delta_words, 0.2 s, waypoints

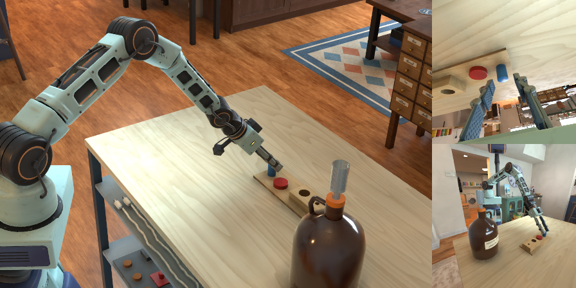R 177 1077 1546, 57 76 31, -49 1 87, 48. Camera 1138, 1 55 83, 100 -2 0

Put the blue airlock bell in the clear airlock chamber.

R close 40
